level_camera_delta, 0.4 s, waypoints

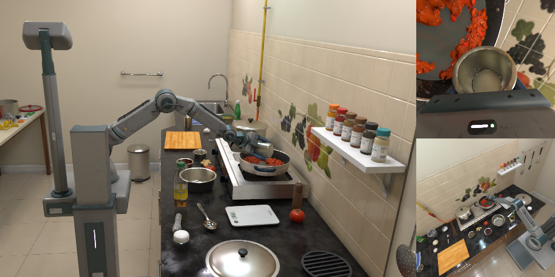R 314 624 1724, 88 44 17, 31 -81 51, 80. Base. Camera 861, 1 31 95, 100 -3 0

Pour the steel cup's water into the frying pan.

R492493483541535526480 B500500500
